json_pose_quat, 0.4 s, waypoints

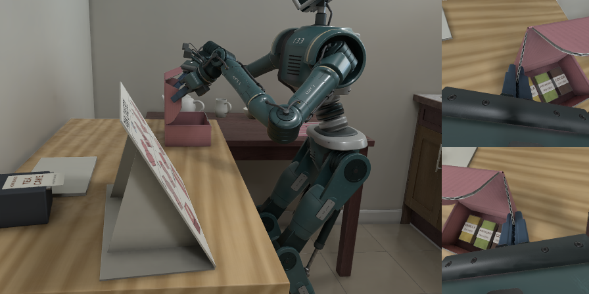R 520 -160 171, 69 34 -64, 44 -90 0, 2. L 530 96 169, 67 -39 -63, -51 -86 0, 2. Base. Camera 578 1459 405, -14 -95 -28, -99 14 3
{"right": {"position": [0.520, -0.160, 0.171], "rotation": [0.094, -0.881, -0.204, -0.416], "gripper": 0.002}, "left": {"position": [0.530, 0.096, 0.169], "rotation": [0.113, 0.872, -0.236, 0.413], "gripper": 0.002}, "base": [0.000, 0.000, 0.000]}

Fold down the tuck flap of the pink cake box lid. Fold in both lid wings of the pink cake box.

{"right": {"position": [0.509, -0.140, 0.166], "rotation": [-0.010, -0.884, 0.015, -0.466], "gripper": 0.000}, "left": {"position": [0.515, 0.075, 0.163], "rotation": [0.010, 0.887, -0.017, 0.461], "gripper": 0.000}}
